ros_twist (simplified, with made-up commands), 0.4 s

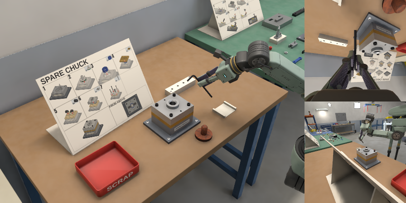R 711 -71 168, 67 28 -69, -39 92 -1, 5. Base. Camera 81 730 880, 59 -51 -63, -66 -75 -1

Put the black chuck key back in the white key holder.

twist: {linear: {x: -0.062, y: -0.083, z: -0.039}, angular: {x: 0.68, y: 0.46, z: -1.03}}
gripper: {position: 0.000}
cmd_vel: {linear: {x: 0.000, y: 0.000}, angular: {z: 0.000}}
